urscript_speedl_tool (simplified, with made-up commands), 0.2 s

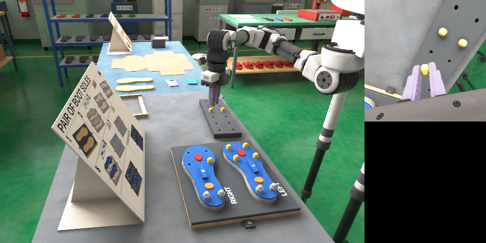R 124 416 923, 0 100 1, 68 0 74, 14. Base. Camera 510, 1 48 88, 100 -2 0

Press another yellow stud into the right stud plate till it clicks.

speedl(in_tool([-0.090, -0.196, -0.034, 0.00, 0.00, 0.00]), a=5)
rq_move(255)
set_base([0.000, 0.000, 0.00])
